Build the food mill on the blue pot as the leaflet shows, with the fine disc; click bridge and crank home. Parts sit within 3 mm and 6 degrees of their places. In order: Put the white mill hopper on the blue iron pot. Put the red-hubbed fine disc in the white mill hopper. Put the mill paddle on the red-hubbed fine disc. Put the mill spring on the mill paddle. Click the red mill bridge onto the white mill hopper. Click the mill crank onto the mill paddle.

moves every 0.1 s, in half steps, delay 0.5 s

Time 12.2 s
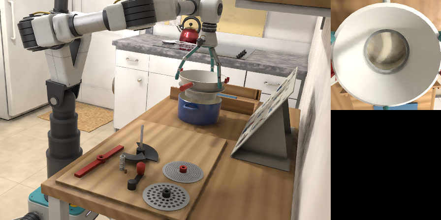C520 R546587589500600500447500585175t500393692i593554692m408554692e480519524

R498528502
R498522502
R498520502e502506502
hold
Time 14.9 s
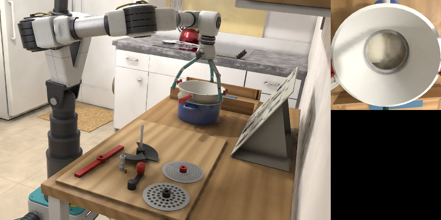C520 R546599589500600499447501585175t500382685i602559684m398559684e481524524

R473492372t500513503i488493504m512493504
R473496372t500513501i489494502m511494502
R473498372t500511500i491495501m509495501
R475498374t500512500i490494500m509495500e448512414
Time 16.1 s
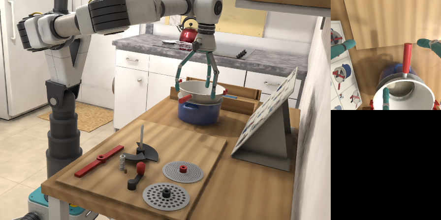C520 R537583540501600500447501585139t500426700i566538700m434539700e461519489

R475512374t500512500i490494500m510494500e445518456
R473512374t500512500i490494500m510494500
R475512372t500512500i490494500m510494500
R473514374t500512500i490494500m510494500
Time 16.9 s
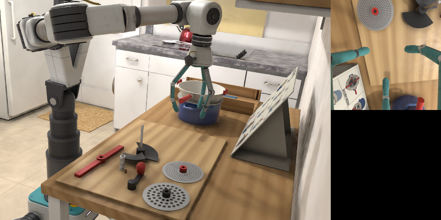C520 R528587495500600500447500585080t500457700i542524700m459524700e441524469

R495572484t500507498i492495498m508495498
R498578498t500502500i498499500m502499500
R498576502t500503499i495497499m505497499
R498568504t500509498i487493497m512493497e498528496
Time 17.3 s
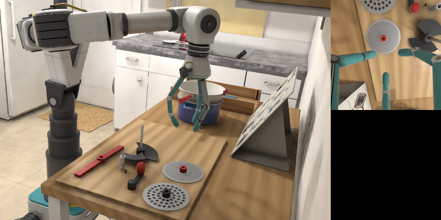C520 R524591474500600500447499585050t500473700i529517700m472516700e433528464

R498554504t500501500i498499500m501499500e500520498
R498534504t500496502i502501502m497502502
Rt500492502
Rm497502501
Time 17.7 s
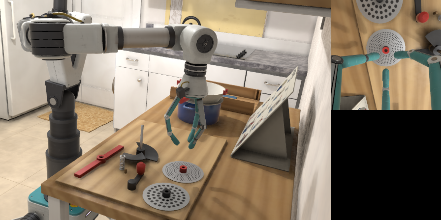C520 R523603469499600500447500585033t500479698i521512699m480512698e432533462

hold
hold
R498510502
R498524502
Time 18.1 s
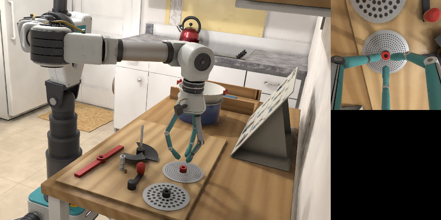C520 R523614469499600500447500585027t500480699i517510699m483510698e432537462

R498536502
R500536502
R500528504
R498518504
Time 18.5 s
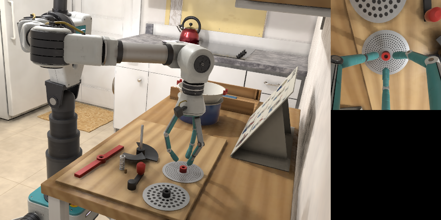C520 R523615469500600500447500585033t500476700i520511700m480512700e432537461

hold
hold
hold
Rt500503500i497498500m502499500
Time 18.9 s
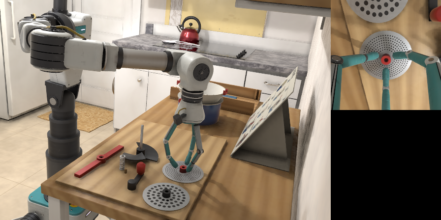C520 R523621469500600500447500585033t500476700i520511700m480512700e432540461

Rt500505500i495497500m504497500
Rt500505500
Rt500505500i495497500m504497500
Rt500505500i495497500m504498500
Rt500505500i495497500m505498500
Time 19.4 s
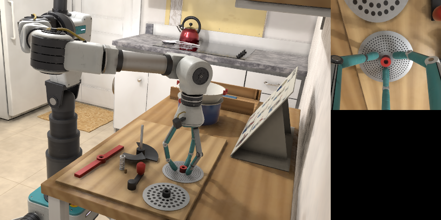C520 R523623469500600500447500585033t500476700i520511700m480512700e432541461

Rt500501500i499499499m501500500
Rt500506498i491495496m508496497
Rt500512495i483490492m516491493
Rt500517493i477487490m521488490
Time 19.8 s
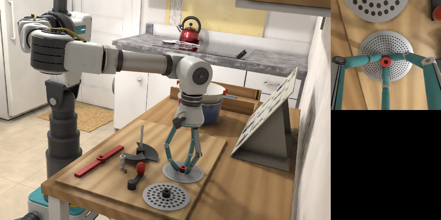C520 R523623469500600500447500585021t500483700i514508700m485508700e432541461

R500494502t500516494i479488491
R498484502t500510497i485492495m514491495
R498470502
R498452504
R498440504i485492494m514490494
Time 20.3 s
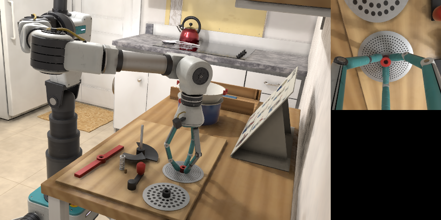C520 R523623469500600500447500585017t500485699i512507699m486508699e432541461

R498440504t500511496i485491493m516490493e500476502
R498448502t500512496i483490493m518488493e498476502
R498468502t500514495i481489491m520488491
R500482502t500515495i480489491m521487491
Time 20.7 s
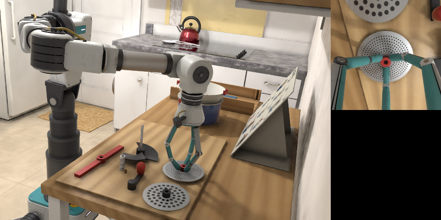C520 R523621469500600500447500585016t500486699i511507700m486508699e432541461

hold
hold
hold
R501486520
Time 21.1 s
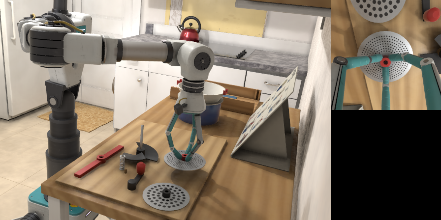C520 R523612469500600500447500585016t500486699i511507699m486508699e431537461

R505478542
R511462571
R515452593
R518444609502500500500e538476523
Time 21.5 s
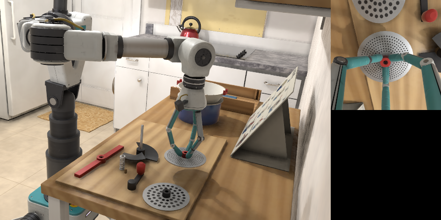C520 R523610469500600500447500585015t500486699i511507699m486508699e431536462

R521442617e542468529
R521442619
R521440621
R519442621
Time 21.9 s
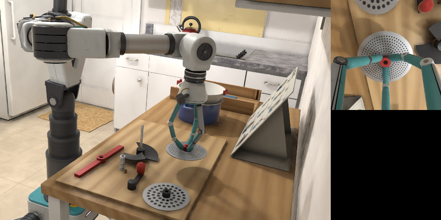C520 R525606476500600500447500585015t500486699i511507699m486508699e433535462

R521440619
R521442619e550466549
R521446621e550466552
R521454625e552466558
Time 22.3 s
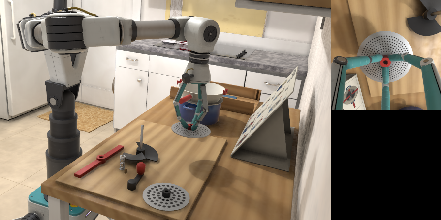C520 R528597496500600500447500585015t500486699i511507699m486508699e440529467

R521466627502500500500
R521474629
R521484629
R522490631e553490572
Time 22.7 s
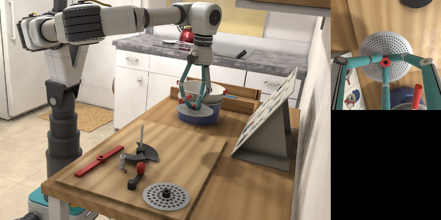C520 R532588516500600501447499585015t500486699i511507699m486508699e449524475

R522494631e556490580
R522494631i481489492m521486491e552488584
R522496633e551494589
R522496633e549500593
